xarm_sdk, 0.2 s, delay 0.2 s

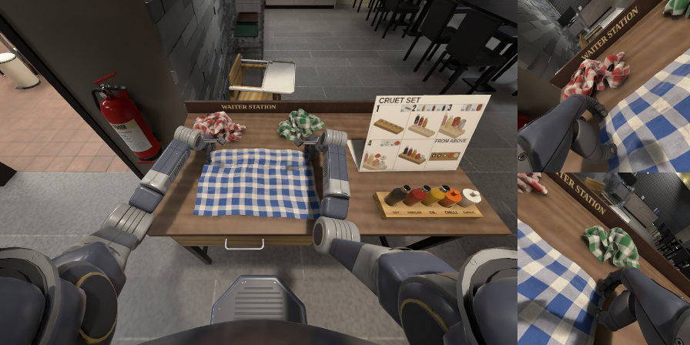R 654 -225 815, 0 0 -100, 100 0 0, 30, tips 15 26 124, 23 73 125, 6 69 124, -10 41 61, -21 40 55. L 663 216 815, 0 0 -100, -100 1 0, 52, tips 14 -13 125, 24 -80 125, 6 -79 125, -10 -40 66, -21 -39 59. Base. Head 0 54. Camera 106 0 1452, 58 0 -81, 0 -100 0
right.set_servo_cartesian([654.1, -224.9, 815.1, 179.9, -0.2, 89.9])
right.set_gripper_position(261)
right.move_thumb(15.2, 26.4, 123.9)
right.move_index(23.1, 73.4, 125.3)
right.move_middle(6.3, 68.5, 124.4)
right.move_ring(-9.5, 41.2, 60.6)
right.move_little(-21.5, 40.1, 55.0)
left.set_servo_cartesian([662.7, 215.9, 815.1, 180.0, 0.2, -90.4])
left.set_gripper_position(457)
left.move_thumb(14.4, -13.0, 124.7)
left.move_index(23.7, -80.2, 125.4)
left.move_middle(6.1, -79.2, 125.1)
left.move_ring(-9.7, -40.0, 65.7)
left.move_little(-21.5, -39.2, 59.4)
base.move(0.0, 0.0, 0.0)
head.move(0.0, 54.4)

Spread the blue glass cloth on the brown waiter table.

right.set_servo_cartesian([653.2, -224.8, 827.7, 180.1, 0.1, 89.6])
right.set_gripper_position(267)
right.move_thumb(14.8, 26.0, 124.1)
right.move_index(23.2, 74.0, 125.5)
right.move_middle(6.3, 68.5, 125.3)
right.move_ring(-10.0, 40.6, 63.8)
right.move_little(-21.0, 39.3, 57.3)
left.set_servo_cartesian([661.2, 216.1, 826.5, 179.9, 0.2, -90.3])
left.set_gripper_position(473)
left.move_thumb(15.6, -10.8, 124.6)
left.move_index(23.7, -80.1, 125.3)
left.move_middle(6.0, -79.4, 125.0)
left.move_little(-21.2, -39.1, 59.1)
base.move(0.0, -0.1, 0.0)
